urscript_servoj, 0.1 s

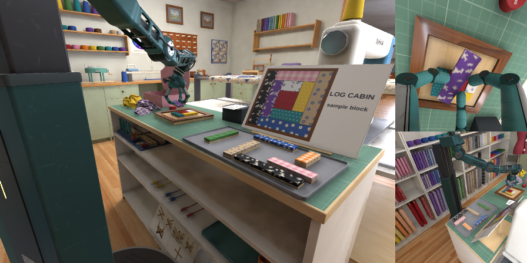R joints -3 58 35 30 -113 51, 628 78 74, 12 0 -99, 73 -68 9, 35, tips 0 -32 137, 20 11 135, -20 11 135. Torso joints 648. Base. Camera -315 -451 261, 87 39 -31, 41 -91 -1
servoj([-0.0527, 1.0122, 0.6109, 0.5172, -1.9737, 0.8901])
rq_move(194)
set_thumb([0.000, -0.032, 0.137])
set_index([0.020, 0.011, 0.135])
set_middle([-0.020, 0.011, 0.135])
set_torso([0.648])
set_base([0.000, 0.000, 0.0000])

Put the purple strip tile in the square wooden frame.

servoj([-0.0294, 1.0058, 0.6077, 0.6393, -1.9149, 1.1874])
rq_move(219)
set_thumb([0.000, -0.027, 0.135])
set_index([0.018, 0.010, 0.134])
set_middle([-0.018, 0.010, 0.133])
set_base([0.000, 0.000, -0.0003])
